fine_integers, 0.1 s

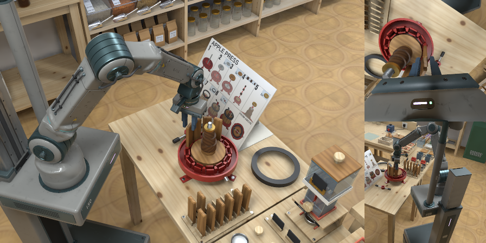R 417 284 981, 0 0 -100, -98 22 0, 24. Base. Camera 647 -653 1936, -19 69 -70, 97 26 0
41673,28358,98118,-19634,24516,-25,2396,0,0,0

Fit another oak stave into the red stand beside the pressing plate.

42223,26986,101372,-19907,24311,-28,2396,-20,0,-2
